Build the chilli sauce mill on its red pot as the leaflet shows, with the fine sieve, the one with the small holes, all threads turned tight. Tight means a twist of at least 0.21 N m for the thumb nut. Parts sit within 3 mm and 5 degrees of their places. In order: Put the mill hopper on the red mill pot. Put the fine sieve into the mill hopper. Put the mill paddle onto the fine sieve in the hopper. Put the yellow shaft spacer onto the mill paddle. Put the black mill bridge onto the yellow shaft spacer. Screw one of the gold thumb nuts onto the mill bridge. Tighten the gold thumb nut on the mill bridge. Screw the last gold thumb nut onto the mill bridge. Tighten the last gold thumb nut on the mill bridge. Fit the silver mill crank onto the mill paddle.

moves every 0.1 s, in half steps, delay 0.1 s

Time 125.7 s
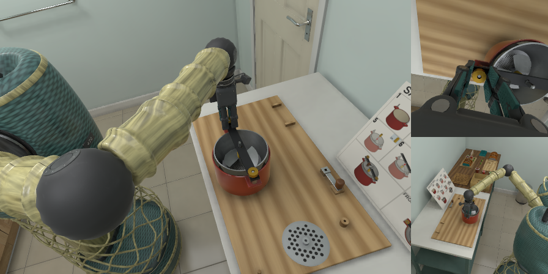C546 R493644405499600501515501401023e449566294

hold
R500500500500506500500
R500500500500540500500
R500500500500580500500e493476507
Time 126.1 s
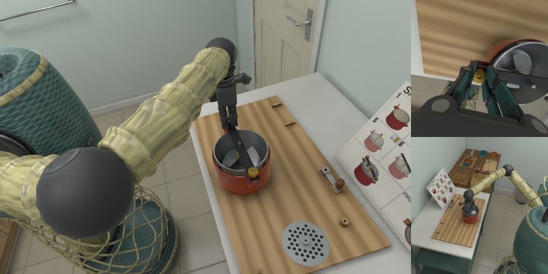C546 R493644405499600501495501400023e449565295

R500500500500600500500
R500500500500604500500e489464513
R500500500500604500500
R500500500500606500500e488462517
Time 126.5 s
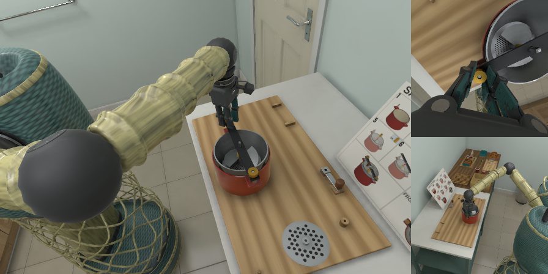C546 R493644405499600501427500432022e447557297

R498500500498606502500
R498500500498606502500e486460522
R498500500498604500500
R498500500500604500500e483456526
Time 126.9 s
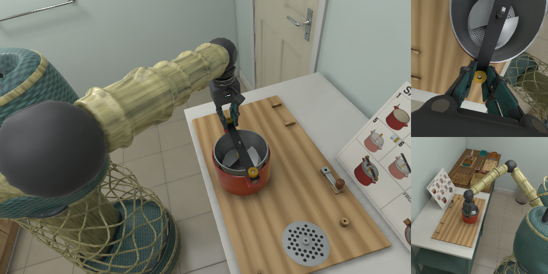C546 R494644405499600501400499493022e443548302

R498500500500606500500
R498500500500606502500e482454532
R498500500498604502500
R498500500498604502500e478452541
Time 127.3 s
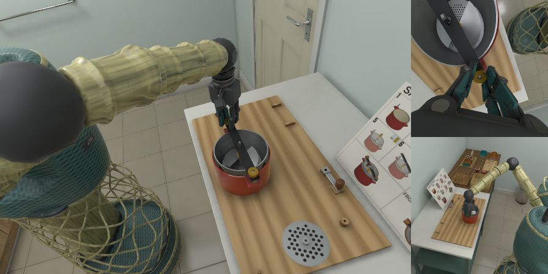C546 R494644405499600501424499565022e439538309

R498500500498606502500e478454541
R496500502498606500500
R496500502500604500500e474450551
R496500502500604502500
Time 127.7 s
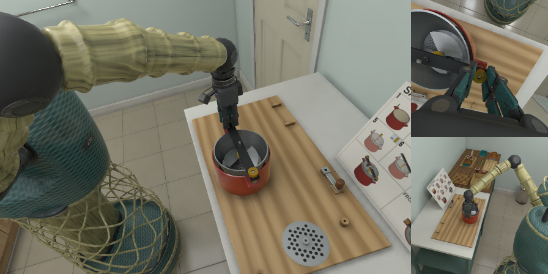C546 R494644405500600501493499600022e434528318

R496500502500604502500e471454560
R496500502498604502500e469456564
R496500502498590502500
R496500502498576500500e476468553
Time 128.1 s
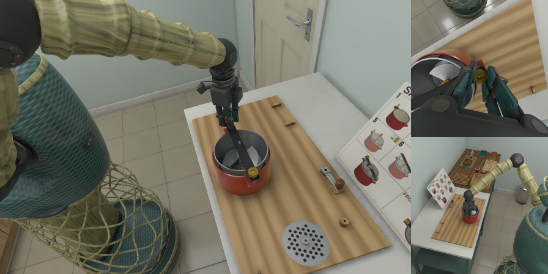C546 R494644405499600501567500575022e427519330

R496500502498568500500
R496500502500564502500
R496500502500544502500
hold
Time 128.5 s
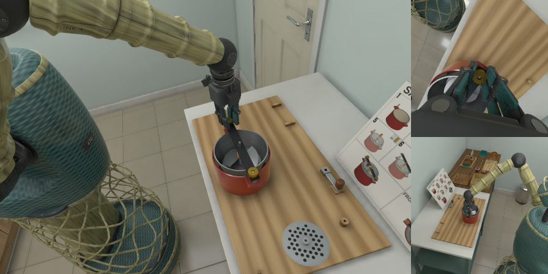C546 R494644405499600501589500546023e423514339

hold
R496500502500528500500e492492519
R496500502500552500500
R496500502500540500500
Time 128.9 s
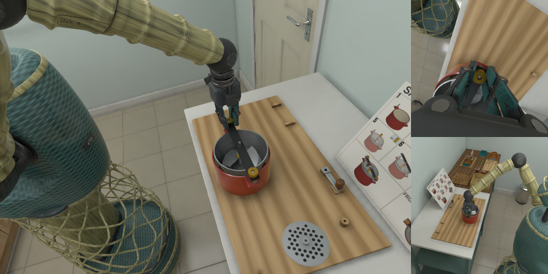C546 R494644405500600501597500524024e421512343

hold
R496500502500506502500
hold
hold
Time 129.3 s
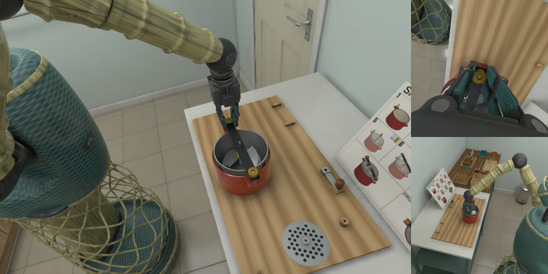C546 R494644405500600501598500521024e421511345

R496500502500500500513
hold
hold
R500498502
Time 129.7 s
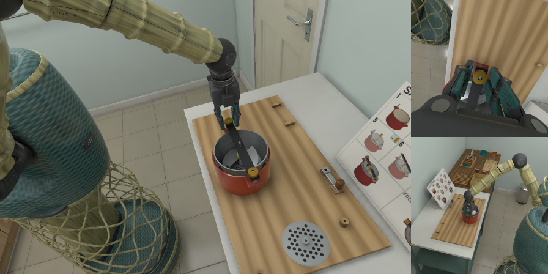C546 R493644405500600501598500521037e420511345

hold
hold
hold
R500472500
R508448497500492500500e485490476
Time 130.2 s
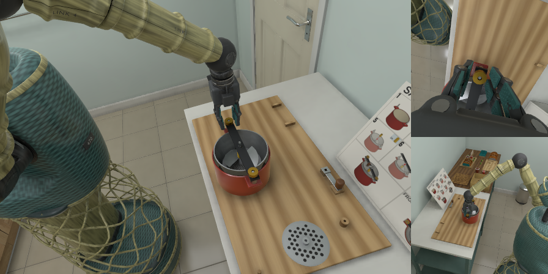C546 R493644405499600501598500521037e419511345

R529444487500464500500e506508447
R551462474498434500500e532532430
R567486468498418500500
R569506470500416500511
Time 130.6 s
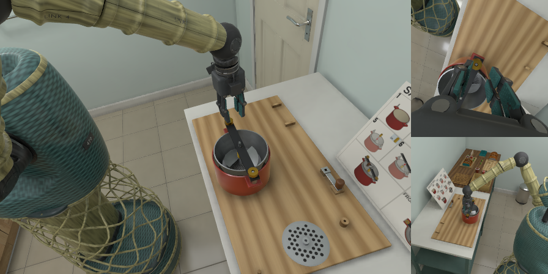C546 R501634402500600500585500552037e425516332

R565516470500416500500e557566439
R565520470500414500500e556570443
R567526468500414498500e553572450
R567530470500416498500e550572458
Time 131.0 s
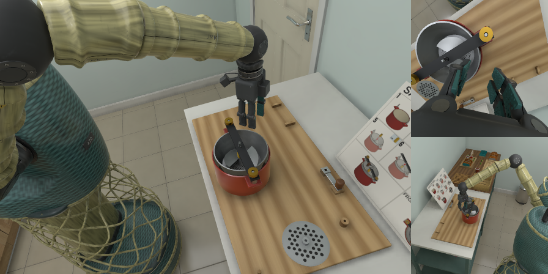C546 R516637395499600500537500593048e437531320

R565530472500416498500e546574465
R567528470500414498500e543574469
R567530468500414498500e541574473
R565530470500416498500e538572478
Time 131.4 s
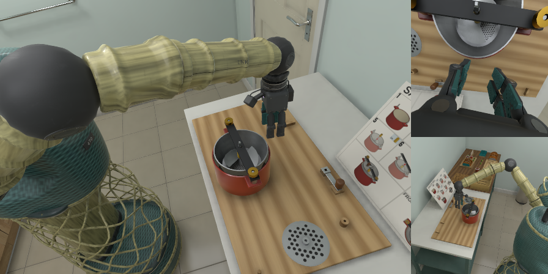C546 R532644388500600500467500595048e446547313

R563530473500416498500e534570484
R565530470500414498500e533570490
R567530470500414498500e532570494
R565532470500414500500e530570501
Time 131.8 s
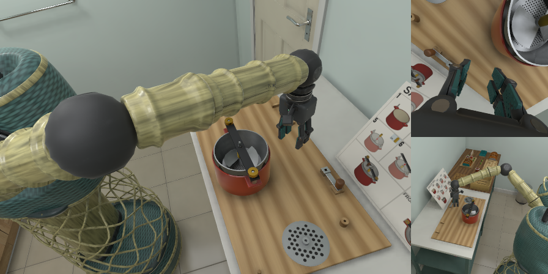C546 R544650382500600501422500563048e453563310

R565534470500416500500e529570507
R565540472500416498500e528570513
R563550473500418498500e526570519
R556556476500426498500e525566521
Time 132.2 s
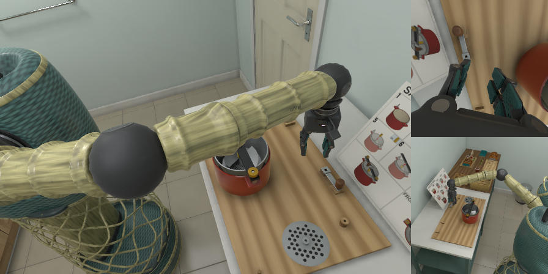C546 R559658376499600501400499505048e460578313

R537550486500450498500e518552516
R517540494500474498500e511534509
R506522499
hold
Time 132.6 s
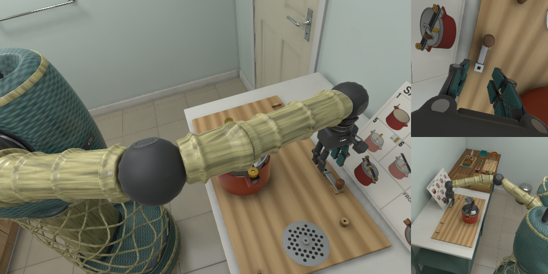C546 R566668373499600501404499474048e462587315

hold
hold
hold
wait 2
R500512504
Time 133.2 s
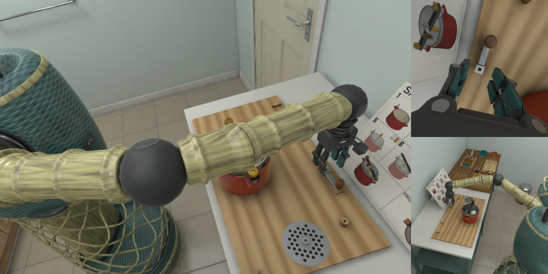C546 R566668373500600501403500474048e462586315

R500528504
R500540504
R500540502
R498532502
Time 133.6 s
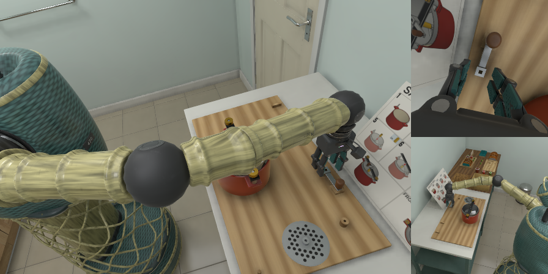C546 R566676373499600501403500474048e463590316

R500522500
R500510500
hold
R500500500500500500460
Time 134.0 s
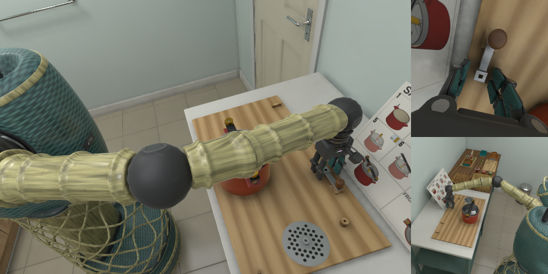C546 R566679373500600501403500474048e463591317

R500500500500500500460
R500500500500500500460
R498498500500500500470
hold
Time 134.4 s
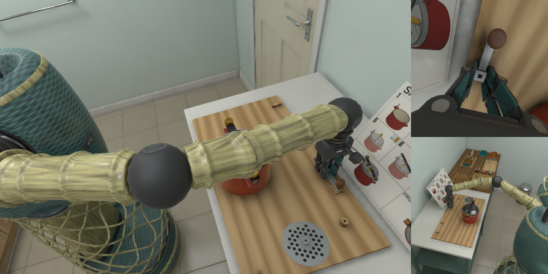C546 R566679373499600501403500474021e463591317

hold
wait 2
R500476500e498492496
R496450502500502500500e493476493
R484424502500510500500e488452487
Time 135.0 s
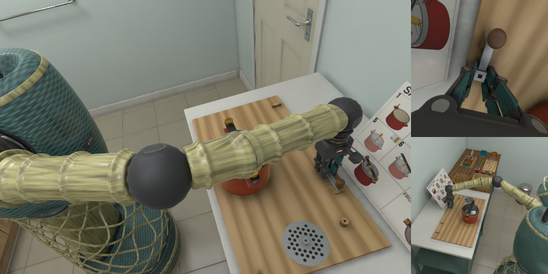C546 R566676373500600501403500474021e463589316

R468410504498520500500e479436476
R452408505498532500500e472426467
R438416507500542500500e467422461
R423424509500552502500e459418458
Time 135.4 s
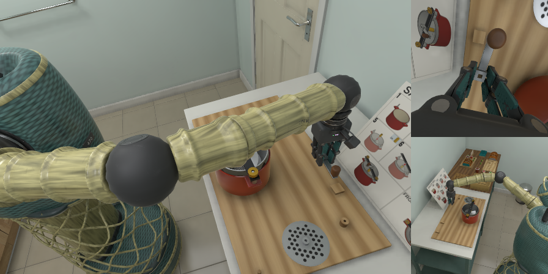C546 R558658374500600501400501492021e457573309

R408430508500562502500e453414459
R399438512500570502500e447412462
R390444511500574502500e444410466
R389450511500576502500e442414470
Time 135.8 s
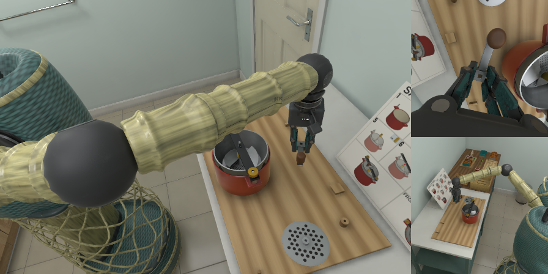C546 R538644376501600501408501539021e446554300

R389454513500576504500e441418479
R393460512500574504500e442422485
R399466512500570504500e443426490
R406482509500564502500e447436498
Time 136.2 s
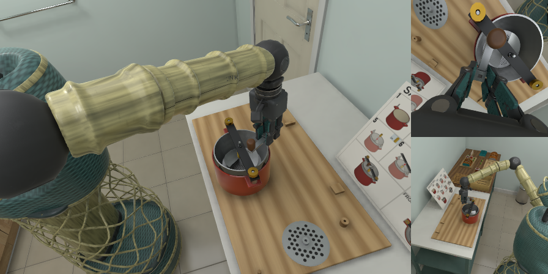C546 R515634378501600501442500581021e433537296

R418500507500556502500e456450501
R446516506500538504500
R476524503500518502500
R494520501500506502500
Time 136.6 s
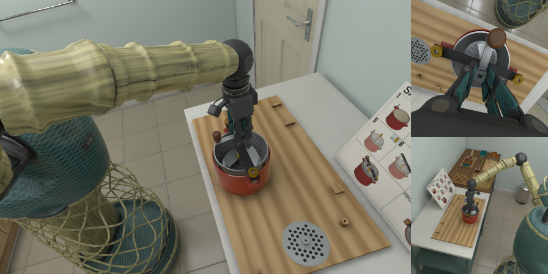C546 R501635379500600501473499596021e427530296

hold
hold
hold
hold
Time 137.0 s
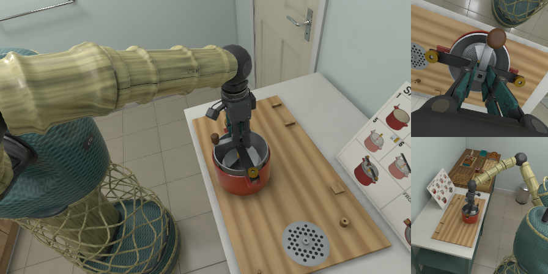C546 R500637379500600501474499597021e427530296

hold
hold
R502500500498502500500
R506502499
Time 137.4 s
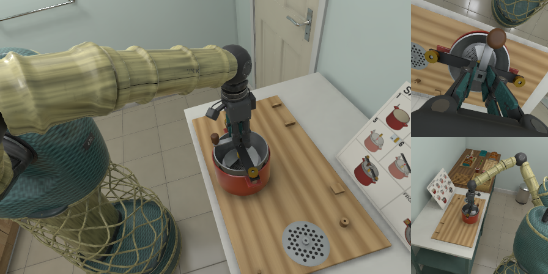C546 R501637379500600500475500597021e427530297

R504504502
R500506502
R498506500
R500506500
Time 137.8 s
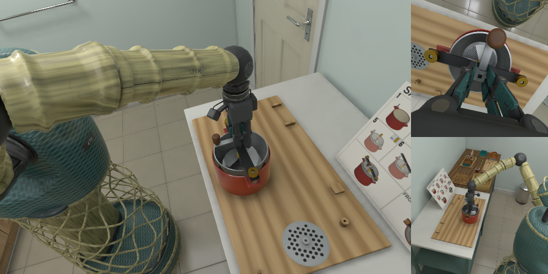C546 R501638379500600500475500597021e428530297

R500508500500500498500
R500510500
R498510500500500498500
R500510500502500496500
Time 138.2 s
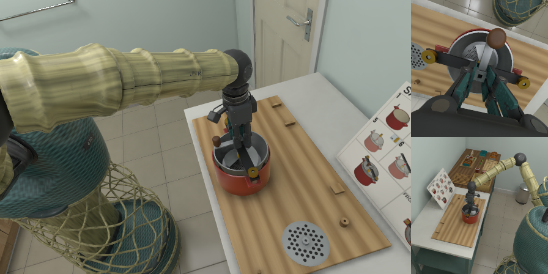C546 R501640379501600500475500597021e428531298

R500508500502500496500
R498508500502500496500
R498510500502500496500e501504494
R500508502e502504496
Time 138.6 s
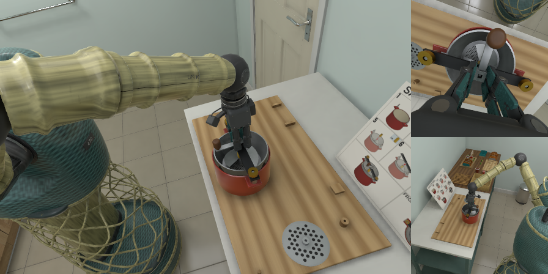C546 R501643379505600501475500597022e428531297

R500504500500500498500e502502498
Re500502500
hold
hold
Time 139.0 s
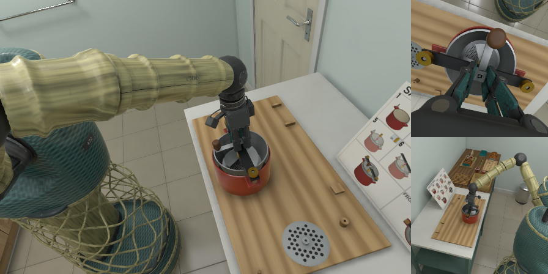C546 R501643379505600501475500597021e428531297

R502504500500500500514
hold
hold
hold
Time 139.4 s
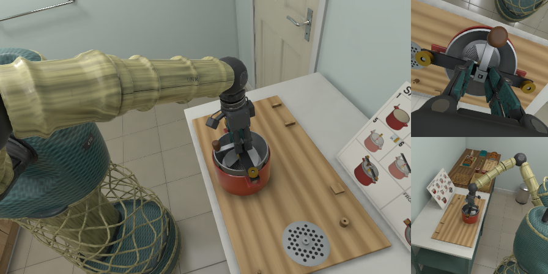C546 R501643379505600501475500597036e428531297

R498498502
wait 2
R500500500
hold
R500496500
R498478500
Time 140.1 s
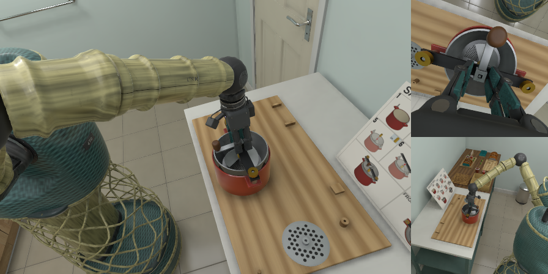C546 R501643379505600501475500597036e428531297

R492454499500500500534
R469432493500500502500e463472480
R444422488e448466468
R423426481498500504500e435462463
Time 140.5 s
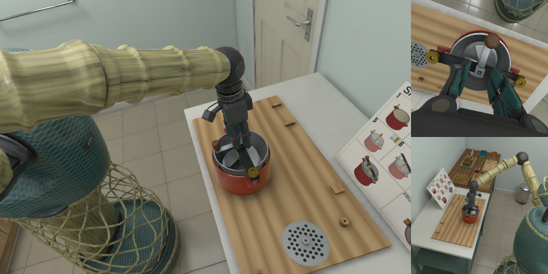C546 R497632378505600501475500597066e420525293

R411432478499500506500e429464460
R409440480499500506500e431468462
R417452481499500506500e440476467
R440470485e459486475
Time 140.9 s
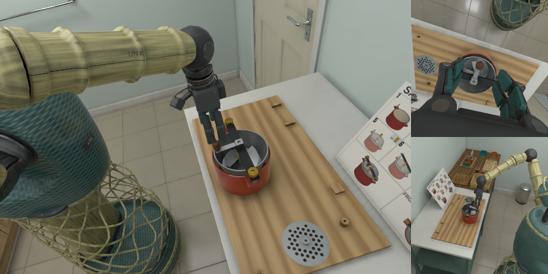C546 R477617373502600501475500597070e405518284

R463488490498500504500e476494485
R484498498
hold
hold
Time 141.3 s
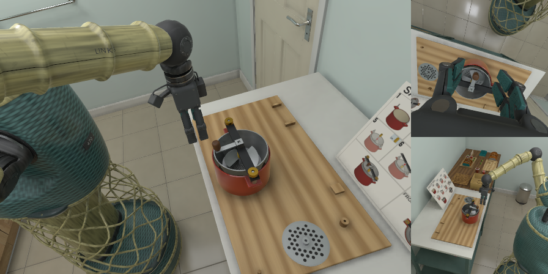C546 R472616372500600500475500597070e402517282

R500500500
hold
hold
hold
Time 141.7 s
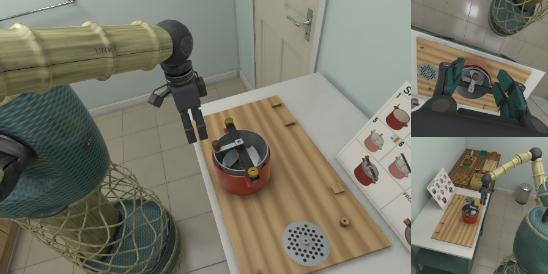C546 R472616372500600500475500597070e402517282

hold
hold
hold
hold
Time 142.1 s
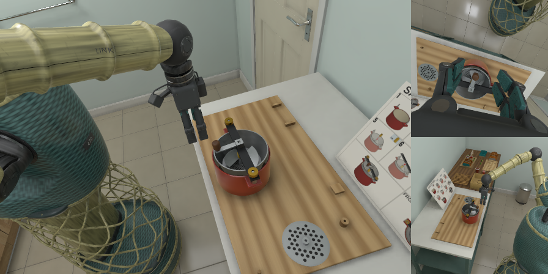C546 R472616372500600500475500597070e402517282

hold
hold
hold
hold
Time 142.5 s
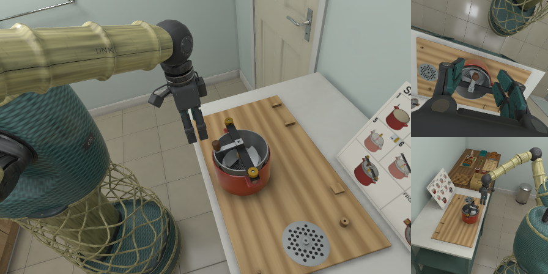C546 R472616372500600500475500597070e402517282

done
